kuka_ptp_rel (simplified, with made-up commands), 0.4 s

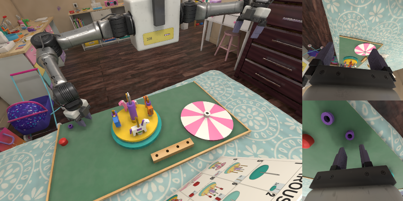R joints 92 85 -111 102 86 -72 -33, 404 -544 52, -1 0 -100, -77 64 0, 36. L joints 86 69 -64 118 108 -99 -35, 419 321 290, 1 -24 -97, 100 4 0, 94. Torso joints 165. Base. Camera 926 -345 542, -70 20 -68, 36 93 -9

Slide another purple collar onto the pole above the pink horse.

R: PTP_REL {A1 -1.85, A2 1.94, A3 -0.66, A4 -1.03, A5 -0.07, A6 3.14, A7 -2.89}
L: PTP_REL {A1 0.03, A2 -0.04, A3 0.00, A4 -0.11, A5 -0.03, A6 -0.05, A7 -0.07}
